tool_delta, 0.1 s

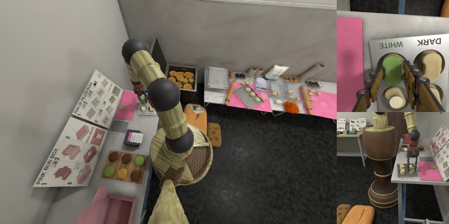R -233 981 606, 1 100 0, 100 -1 -4, 41. Base. Camera 1033, 0 90 44, 100 0 0

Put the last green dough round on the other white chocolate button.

R500500500500500500515 B500500500
